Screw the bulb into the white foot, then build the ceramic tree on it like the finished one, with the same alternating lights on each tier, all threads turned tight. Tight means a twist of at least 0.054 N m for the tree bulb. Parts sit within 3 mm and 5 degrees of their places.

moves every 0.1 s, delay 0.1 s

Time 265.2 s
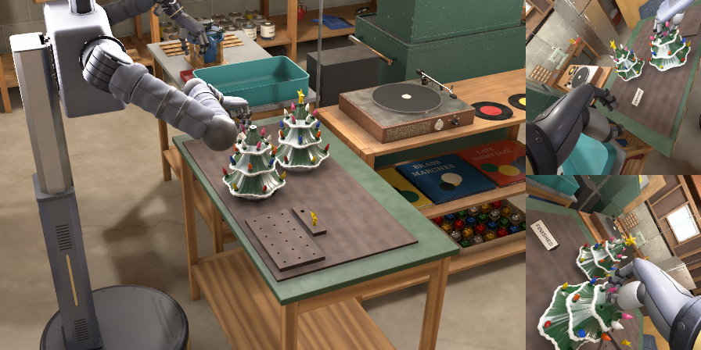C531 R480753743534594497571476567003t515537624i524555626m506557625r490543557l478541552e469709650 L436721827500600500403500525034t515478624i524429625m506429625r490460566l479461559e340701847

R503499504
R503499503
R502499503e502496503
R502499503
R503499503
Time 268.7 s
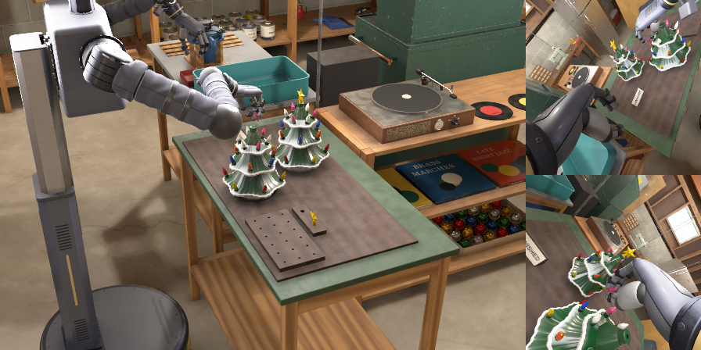C531 R491749757534594498570476567004t514537624i524555626m506557625r490543557l478541552e472707661 L436721827500600500403500525034t515478624i524429625m506429625r490460566l479461559e340701847

R502499503e502497502
R503499503
R503499504
R502499504501499500500
R502499503
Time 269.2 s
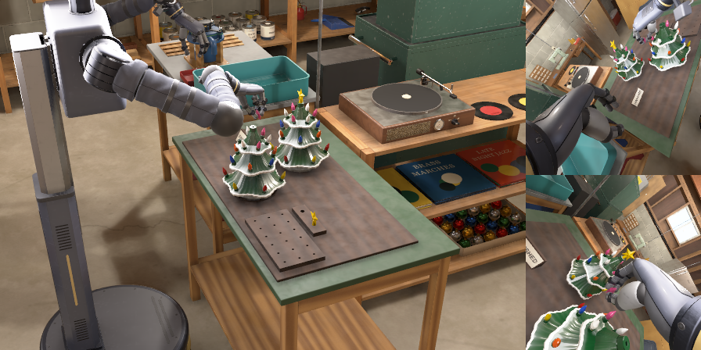C531 R493748759534594498570476567004t514537624i524555625m506557625r490543557l478541552e473706663 L436721827500600500403500525034t515478624i524429625m506429625r490460566l479461559e340701847

R503499503
R503499503
hold
hold
hold
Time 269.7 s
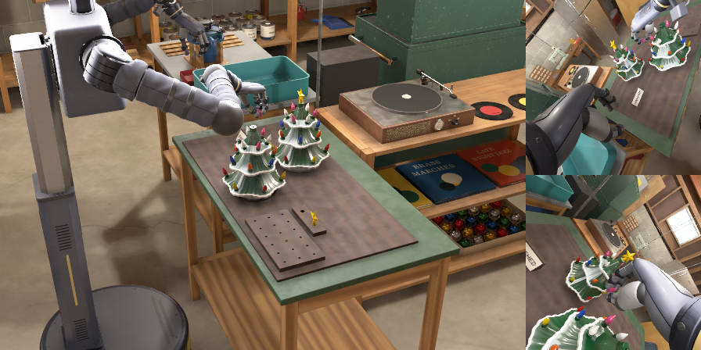C531 R494748760534594499570475567004t514537624i524555626m506557625r490543557l478541552e473705664 L436721827500600500403500525034t515478624i524429625m506429625r490460566l479461559e340701847

R495498494t502507498m500496499
R489496488
R483494480499501500500
R477493473
R472495468499500500500e497499476
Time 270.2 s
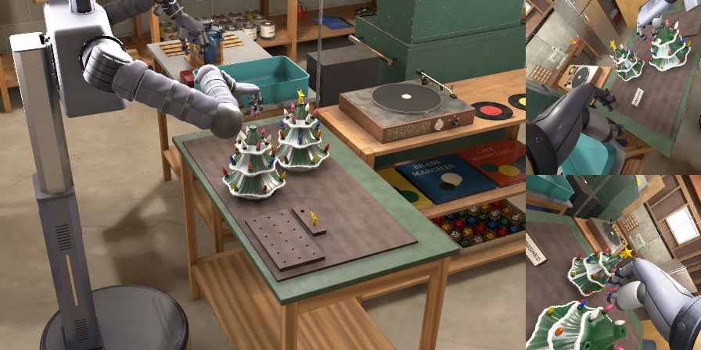C531 R488746754535594498570476567004t515537624i524555626m506556625r490543557l478541552e473706660 L436721827500600500403500525034t515478624i524429625m506429625r490460566l479461559e340701847

R471498467e496499476
R474506472e494504480
R479514478498500500500e493508485
R488517486e494507491
R496515493
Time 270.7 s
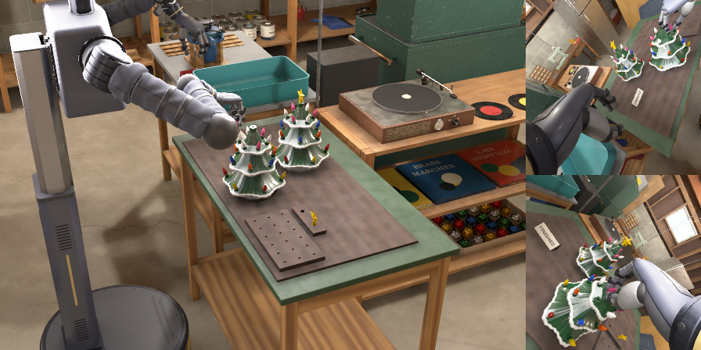C531 R475749739535594496570476567004t515537624i524555626m506556625r490543557l478541552e470707648 L436721827500600500403500525034t515478624i524429625m506429625r490460566l479461559e340701847

R501514497
R503512499
R502507500
R501502500
hold
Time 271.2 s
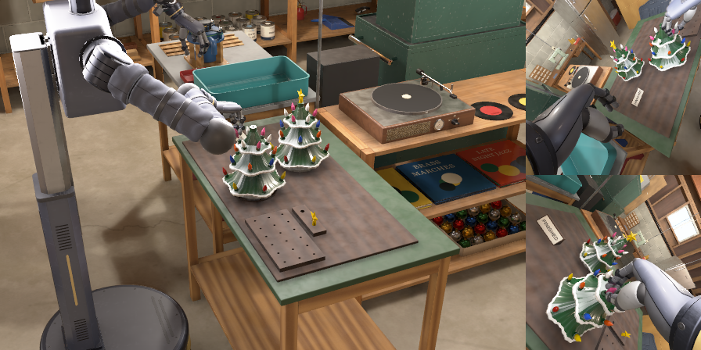C531 R475754737535594496570477567004t515537624i524555626m506556625r490543557l478541552e468710646 L436721827500600500403500525034t515478624i524429625m506429625r490460566l479461559e340701847

hold
R501501500500500501500
R501502500500501501500
R502504499
R502506499
Rt500507498
R500502500
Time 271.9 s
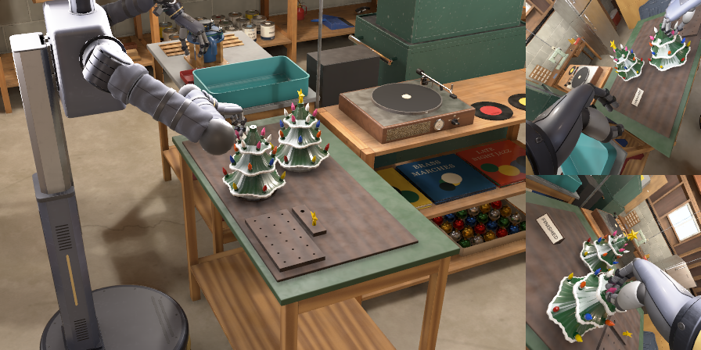C531 R476756737534594496571478567004t515537624i524555626m506556625r490543557l478541552e468710646 L436721827500600500403500525034t515478624i524429625m506429625r490460566l479461559e340701847

hold
R500500500
hold
R501501499
R501503498
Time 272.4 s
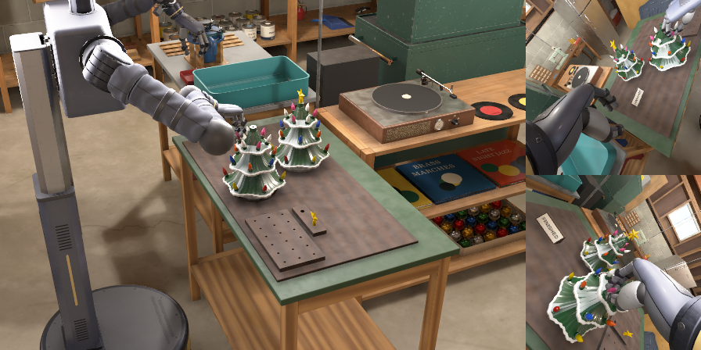C531 R476757737534594496571478567004t515537624i524555626m506556625r490543557l478541552e468710646 L436721827500600500403500525034t515478624i524429625m506429625r490460566l479461559e340701847

R501504498
R501504499
R501503499
hold
hold
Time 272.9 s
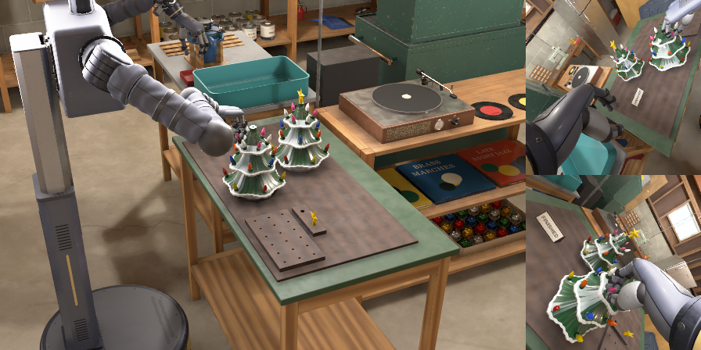C531 R477758737534594496571477567004t515537624i524555625m506556625r490543557l478541552e467711645 L436721827501600500403501525034t515478624i524429625m506429625r490460566l479461559e340701847

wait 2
R500501499t500505499i500497499m500497499
Rt500501500i500499500m500499500
R500500499t500499500i500501500m500501500
Rt500498500i500503500m500503500
R499500500t500497500i500504500m500504500
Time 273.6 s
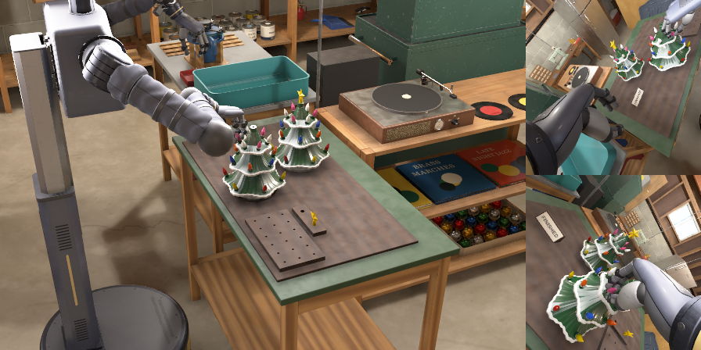C531 R477758737534594496571477567006t515536625i524556626m506557626r490543557l478541552e467711645 L436721827500600500403500525034t515478624i524429625m506429625r490460566l479461559e340701847

R499499500t500496500i500505500m500505500
R499497500t500492500i499510500m500509500r500498504l500500503
R499495500m500507500r500499504l500499503
R497491501r500499503
R495485501i500502500m500501500r500498504l501498503
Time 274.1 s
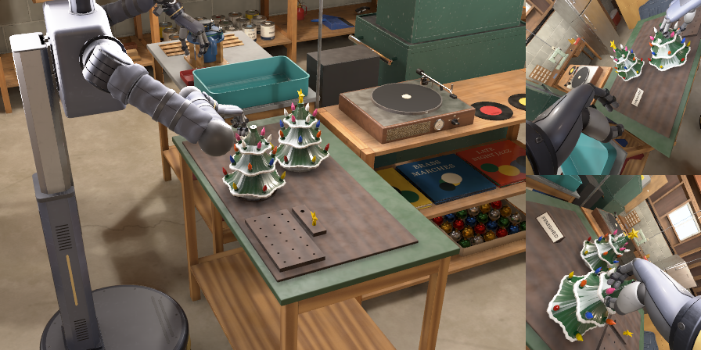C531 R476756737534594496571478567024t514528625i523566626m506567625r490541560l478540554e467711645 L436721827500600500403500525034t515478624i524429625m506429625r490460566l479461559e340701847

R496479498l501499503e505490501
R499475493500501501500r500499503l501499503e506486495
R511479483500502503500r500500502l500500502e502483482
R523487473500503504500l500500502e497481468
R532495467501504504500r500501502e492480460
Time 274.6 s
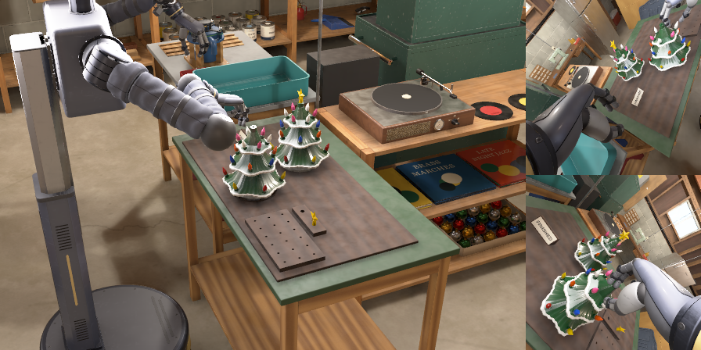C531 R480745730531595495573480565026t514527625i524567626m506567625r490539565l479539558e469703638 L436721827500600500403501525034t515478624i524429625m506429625r490460566l479461559e340701847

R537502464502505505500e488481459
R539508464501505505500e487482464
R538511465501505505500
R537514466501505505500
R537517467501504505500
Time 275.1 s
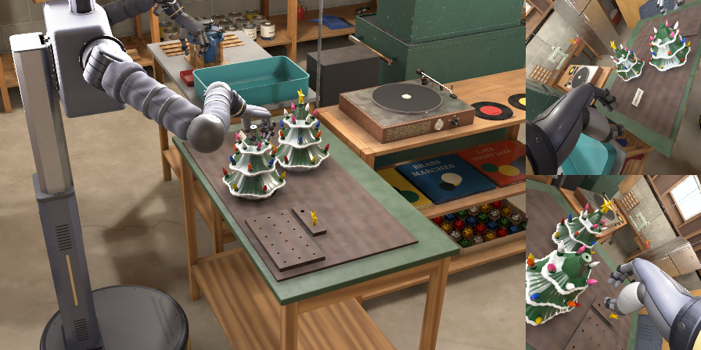C531 R498749713522597494580485558026t514527625i524567626m506567625r490540566l479539559e463695622 L436721827500600500403500525034t515478624i524429625m506429625r490460566l479461559e340701847

R537519467502505504500
R536522467502505504500
R535524469502505505500
R535526470501505505500e499498498
R533529471501505504500e502500502
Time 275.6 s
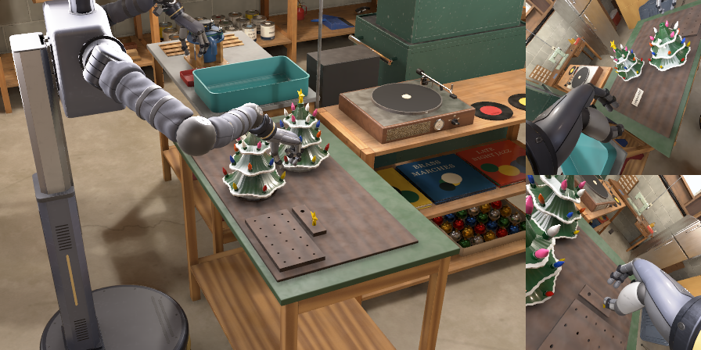C531 R517761696512599496586492550026t514527625i524567626m506567625r490540566l479539559e458693614 L436721827501600500403500525034t515478624i524429625m506429625r490460566l479461559e340701847

R531532473502505504500
R528536475502504505500
R526539478502504504500
R521543482502505504500
R515544487502504503500
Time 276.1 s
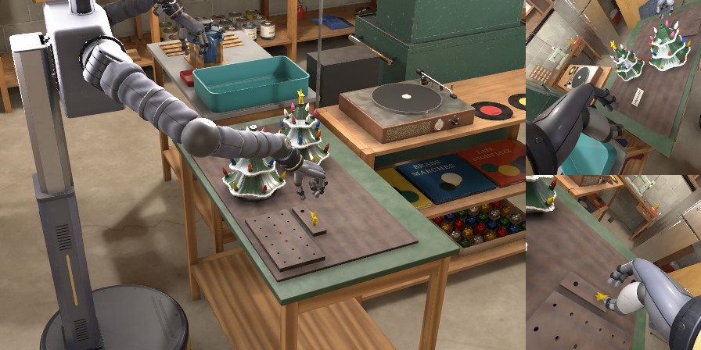C531 R533780682503600499591498542026t514527625i524567626m506567625r490540566l479539559e460696618 L436721827500600500403500525034t515478624i524429625m506429625r490460566l479461559e340701847

R508539493501502502500
R503532497
R500523499
R499515500
R500507500
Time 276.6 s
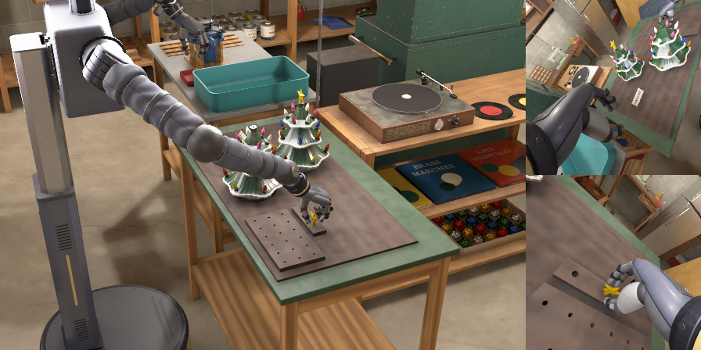C531 R536798679500600500592500540026t514527625i524567626m506567625r490540566l479539559e462705627 L436721827500600500403500525034t515478624i524429625m506429625r490460566l479461559e340701847

R500502500
R500500500500501500500
hold
hold
Rt501505500i500495500m500495500
Rt501506500i500494500
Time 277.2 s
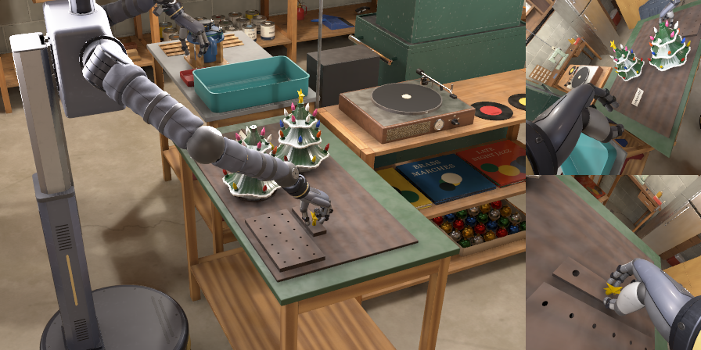C531 R536799679500600500592500539026t514527625i524567626m506567625r490540566l479539559e462706628 L436721827500600500403500525034t515478624i524429625m506429625r490460566l479461559e340701847

Ri500494500m500495500
Rt500505500i500494500m500495500
Rt500505500i500494500m500495500
Rt500505500i500494500m500495500
Rt500505500i500494500m500494500
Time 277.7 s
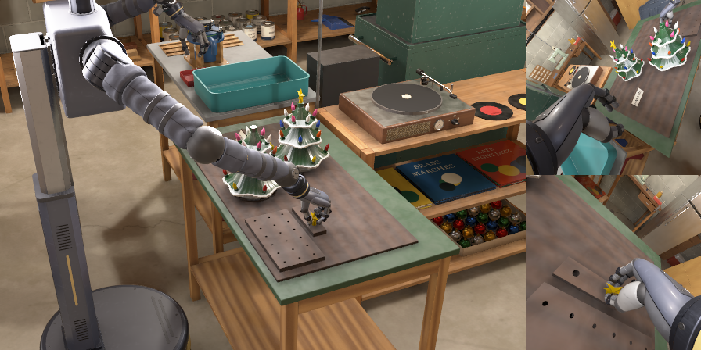C531 R536799679500600500592500539009t515535625i524558626m506560626r490540566l479539559e462706628 L436721827500600500403500525034t515478624i524429625m506429625r490460566l479461559e340701847

Rt500505500i500494500m500494500
Rt500502499i500498499m500499499
Rt500507497i499497498m500498498r500500499
Rt501512495i498496497m500497497r500500497l500500498
Rt501514495i498495497m500495497l501500497
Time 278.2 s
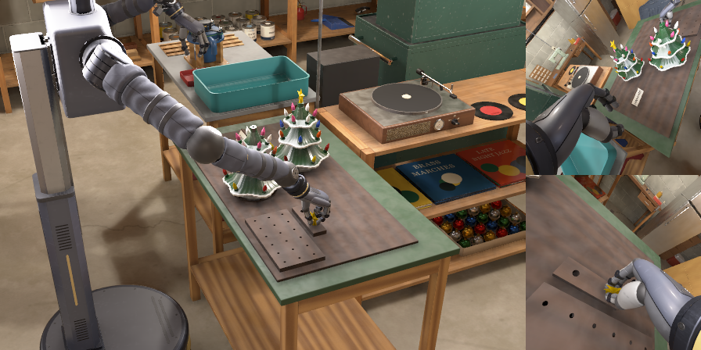C531 R536799679500600500592500539003t515536625i524554626m506556626r490540566l479539559e462706628 L436721827500600500403500525034t515478624i524429625m506429625r490460566l479461559e340701847

R500499500t502512496i499494498r500500497
R500493500r500500497l501501497e502493498
R500485500r500500497
R500478501r500500497l500500498
R498472503r500500497l500500498
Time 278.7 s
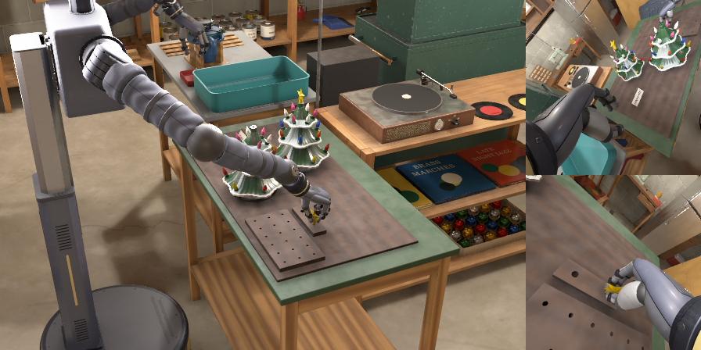C531 R536795679500600500592500539002t515538624i524554626m507556625r490540561l479540555e462703625 L436721827500600500403500525034t515478624i524429625m506429625r490460566l479461559e340701847

R495463507
R490457512500500501500r500501498l500501498
R485456518
R482457522499501501500
R479461526r499501499l500501499e502486496
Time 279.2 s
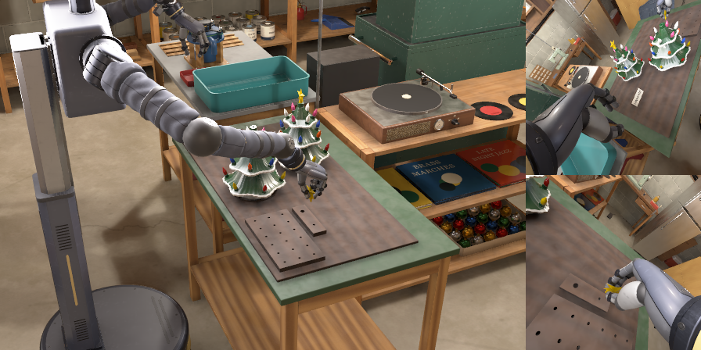C531 R532776684499600500592500539002t515538624i524554626m507556625r491541558l479540552e461696619 L436721827500600500403500525034t515478624i524429625m506429625r490460566l479461559e340701847

R477464529500500501500
R475468531500500502500
R474470532r500501499
R473472534
R473473535500500501500
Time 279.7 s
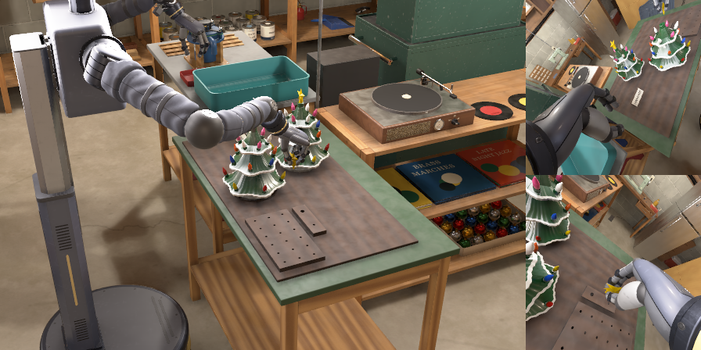C531 R519757700498600499592502538002t515538624i524554626m507556625r490542557l478541551e463691619 L436721827500600500403500525034t515478624i524429625m506429625r490460566l479461559e340701847

R471475536e514495520
R471477536500501501500e515496523
R471480536499501502500
R470481537
R471484535
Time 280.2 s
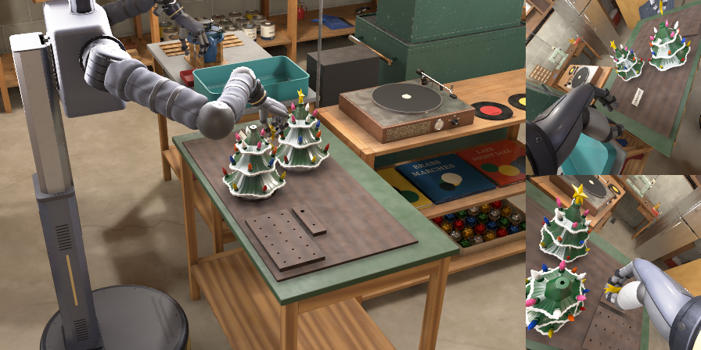C531 R503744719496600499593504537002t515538624i524554626m507556625r490542556l478541551e470690630 L436721827500600500403500525034t515478624i524429625m506429625r490460566l479461559e340701847

R474487532
R480491525
R486497518500500501500e506500519
R492504509e503500510
R497509502
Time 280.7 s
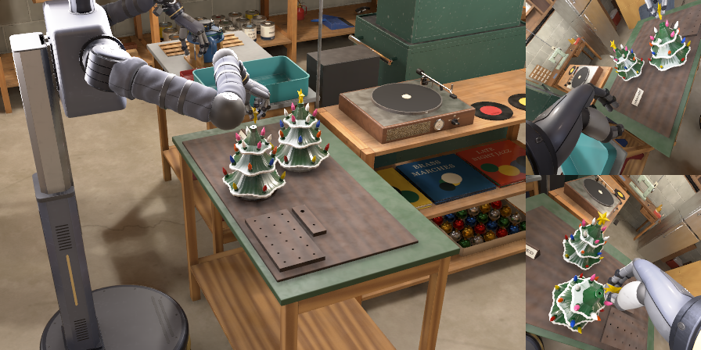C531 R490738735495600498593505537002t515538624i524554626m507556625r490542556l478541551e475691646 L436721827500600500403500525034t515478624i524429625m506429625r490460566l479461559e340701847

R500507499
hold
hold
hold
R500500501498505499500
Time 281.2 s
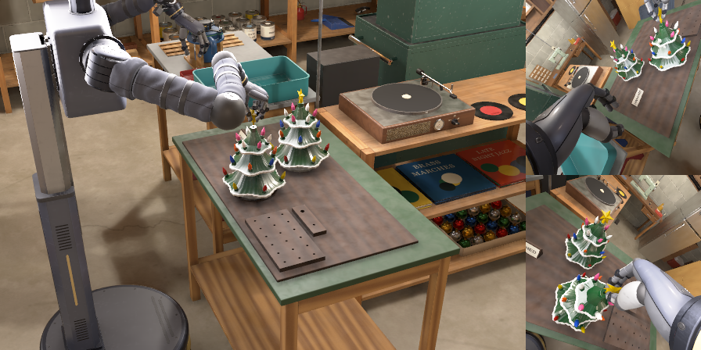C531 R490740735495600499593505537002t515538624i524554626m507556625r490542556l478541551e475692646 L436721827500600500403500525034t515478624i524429625m506429625r490460566l479461559e340701847

R499500501497510498500
R499501501498508499500
R500504500
R500506500
R500506499
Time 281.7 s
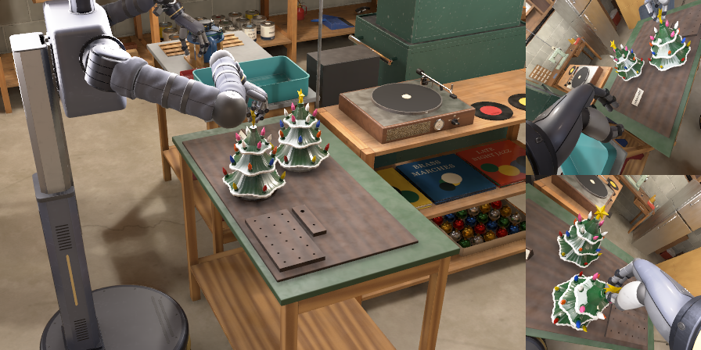C531 R490741736496600496596505527002t515538624i524554626m507556625r490542556l478541551e476693650 L436721827500600500403500525034t515478624i524429625m506429625r490460566l479461559e340701847

R500504499
hold
Rt503512496r500501499
hold
R500500500
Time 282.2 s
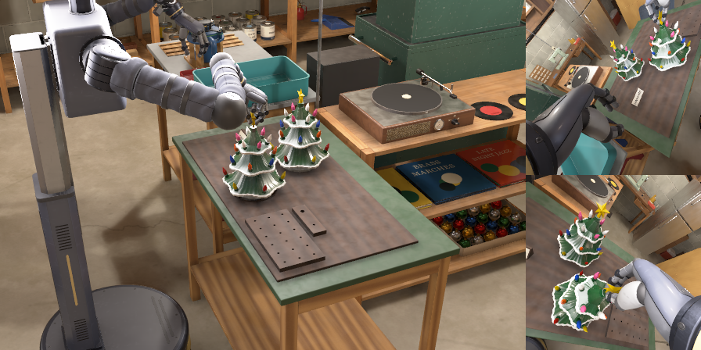C531 R490743736496600496596505527002t516538624i524554626m507556625r490543556l478541551e476694649 L436721827500600500403500525034t515478624i524429625m506429625r490460566l479461559e340701847

R500503500
R500505500
R500506500
R500505500
hold
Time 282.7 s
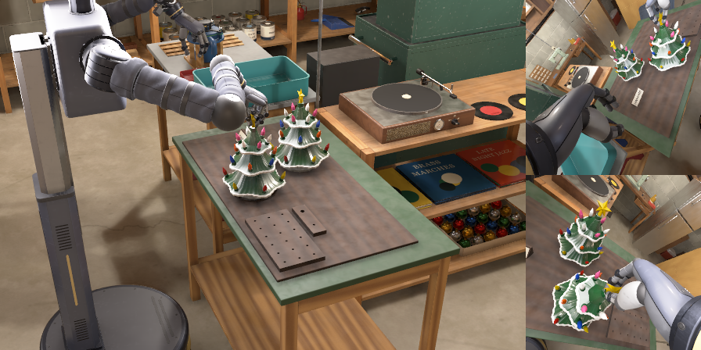C531 R490745736496600496596505527002t516538624i524554626m507556625r490543556l478541551e475695649 L436721827500600500403500525034t515478624i524429625m506429625r490460566l479461559e340701847

hold
R500501500t501506498i499497499m499498499
Rt500499500i500499500m500499500
R500500500t500498500i500502500m500501500
R500499500t500497500i500503500m501503500
Rt500497500i500504500m500505500
Rt500493500i500510500m500508500r500499502l500499502
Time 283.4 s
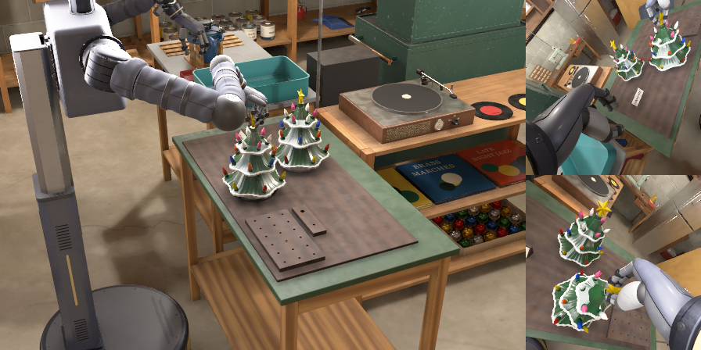C531 R490745736496600496596505527006t515536624i524555626m507557625r490543556l478541551e475695650 L436721827500600500403500525034t515478624i524429625m506429625r490460566l479461559e340701847

R500498500t500485500i500517500m500515500r500497503l500499504
R500496500i500515500r500498506l500499503
R500490500m500509500r500499504l501499505
R500484500l501499504
R500478499r500500502l501499504
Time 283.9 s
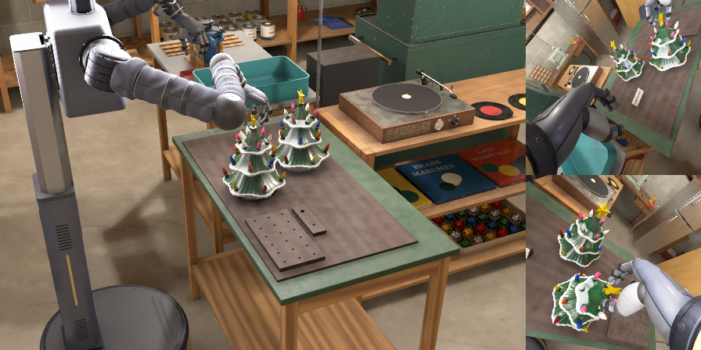C531 R490742736496600496596505527037t515521624i524573626m507573625r490540561l478540555e476694650 L436721827500600500403500525034t515478624i524429625m506429625r490460566l479461559e340701847

R500475499r500500502l500500502e504485500
R500478495r500500502
R501482489r500500502l500500501
R502483478501500499500r500500502
R504482466r500500502
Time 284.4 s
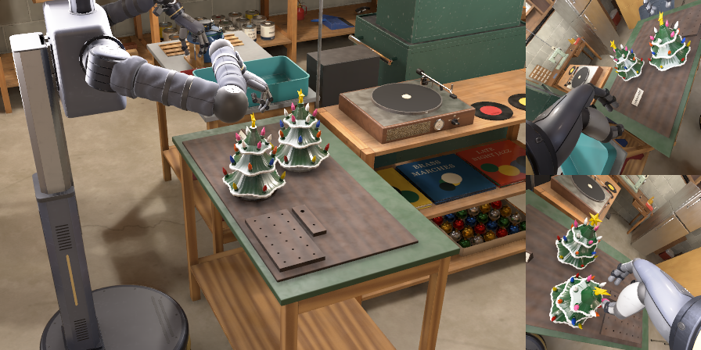C531 R490731733496600496596505527040t515520624i524574626m507574625r490540564l478539559e477688648 L436721827500600500403500525034t515478624i524429625m506429625r490460566l479461559e340701847

R504481457501500498500
R504481453502500498500
R504484456502500499500
R504488463501500499500e478487460
R503492474
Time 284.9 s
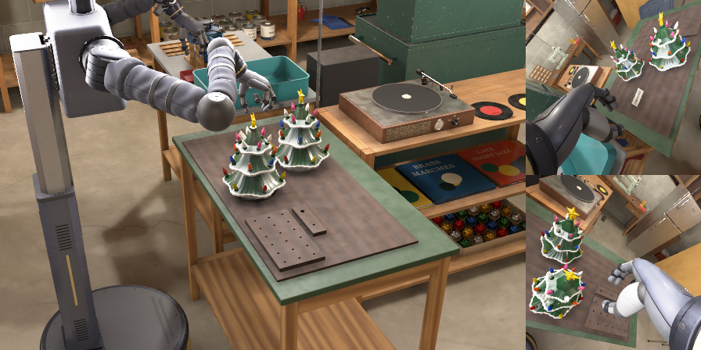C531 R492721712499600499596501527040t515520624i524574626m507574625r490540566l478539560e468682624 L436721827500600500403500525034t515478624i524429625m506429625r490460566l479461559e340701847

R502495483500500500500
R501499492
R501500498
hold
hold
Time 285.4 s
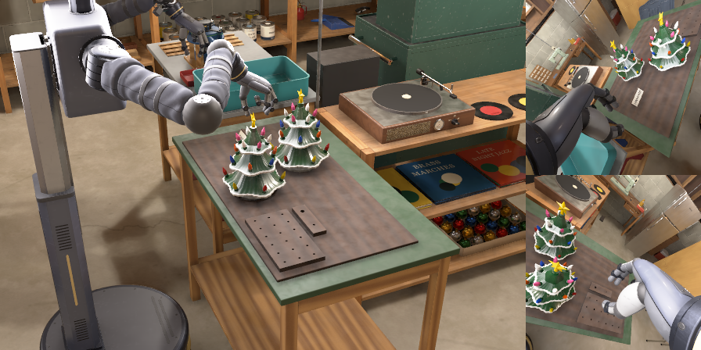C531 R493719703500600500596500527040t515520624i524574626m507574625r490540566l478539560e463679616 L436721827500600500403500525034t515478624i524429625m506429625r490460566l479461559e340701847

hold
hold
hold
hold
hold
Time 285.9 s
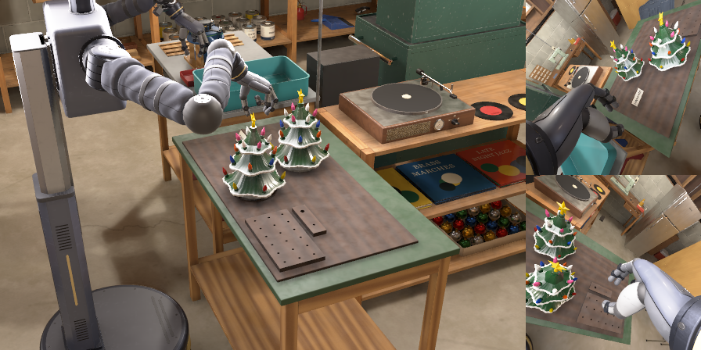C531 R493719703500600500596500527040t515520624i524574626m507574625r490540566l478539560e463679616 L436721827500600500403500525034t515478624i524429625m506429625r490460566l479461559e340701847

hold
hold
hold
hold
hold
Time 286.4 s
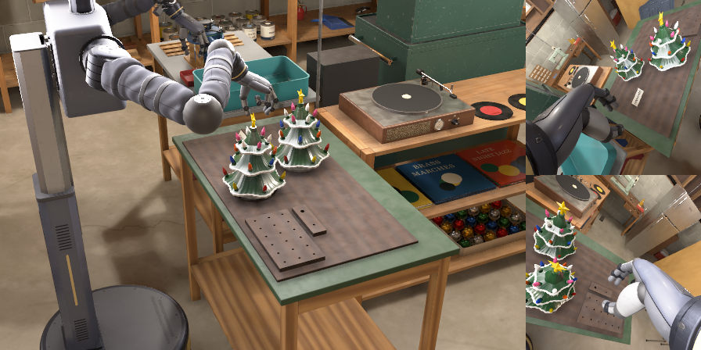C531 R493719703500600500596500527040t515520624i524574626m507574625r490540566l478539560e463679616 L436721827500600500403500525034t515478624i524429625m506429625r490460566l479461559e340701847

done
